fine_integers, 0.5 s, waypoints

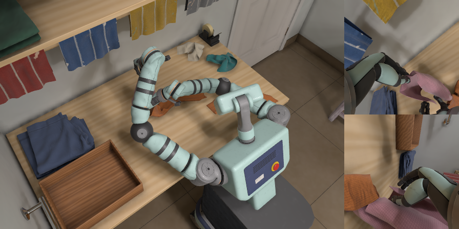R 615 225 914, 70 10 -71, -14 99 1, 28, tips 12 19 104, 18 60 105, 3 60 105. L 654 200 1084, 2 0 -100, -99 -14 -2, 0, tips 13 -30 105, 18 -41 105, 3 -39 106. Base. Camera -122 626 2052, 44 -34 -83, -60 -80 2
61465,22533,91376,-1592,23496,731,2778,1243,1914,10424,1756,5954,10515,346,5951,10486,65425,19953,108387,-23630,20520,-166,0,1303,-2984,10541,1785,-4064,10499,314,-3867,10591,0,0,0

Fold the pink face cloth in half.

61696,23142,91195,-1589,23481,729,2809,1274,1918,10420,1753,5974,10519,349,5920,10491,65418,19965,108396,-23635,20516,-168,0,1757,-6746,8395,1454,-1725,9121,507,-2592,9779,2,25,0
